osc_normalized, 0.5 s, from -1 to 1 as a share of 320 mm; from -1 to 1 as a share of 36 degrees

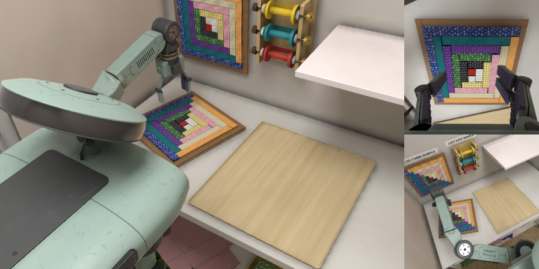R 732 290 136, 0 0 -100, 95 -31 0, 97. Base. Camera -198 -526 939, 62 47 -63, 56 -82 -6

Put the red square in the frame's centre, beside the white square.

[0.005, 0.013, 0.063, 0.000, 0.000, 0.000, -1.00, 0.000, 0.000, 0.000]
